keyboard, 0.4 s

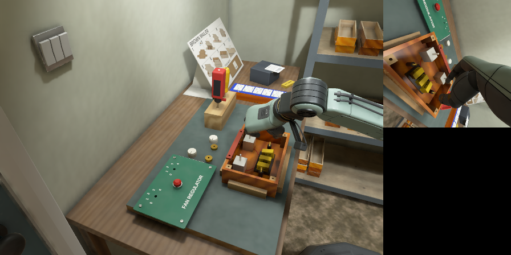R 203 521 643, 35 80 49, -91 17 38, 23, tips 19 27 148, 20 84 150, 8 53 82, -14 50 72. Base. Camera 649, -3 60 80, 100 6 0

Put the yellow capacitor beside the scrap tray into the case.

> a33 r4 w15 k10 e3 j11 middle 0 0 5 ring 0 -2 6
